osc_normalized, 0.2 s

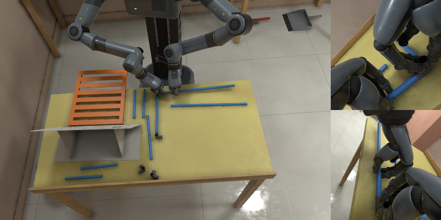R 428 75 815, 0 2 -100, 22 98 2, 8, tips 17 35 123, 25 60 124, 6 58 125, -14 42 56. L 408 169 803, -2 8 -100, -98 -20 0, 7, tips 17 -34 123, 24 -57 124, 6 -57 124, -13 -42 57. Base. Camera 1231 369 2051, -48 -15 -86, -20 98 -6

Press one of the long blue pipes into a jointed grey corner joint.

[0.000, 0.000, 0.000, 0.000, 0.000, 0.000, 1.00, 0.000, 0.000, 0.000, 0.000, 0.000, 0.000, 0.000, 0.000, 0.000, 0.000, 0.000, 0.000, 0.001, -0.008, -0.019, -0.080, -0.023, -0.001, 1.00, 0.000, 0.000, 0.000, 0.000, 0.000, 0.000, 0.000, 0.000, 0.000, 0.000, 0.000, 0.000, 0.000, 0.000, 0.000]
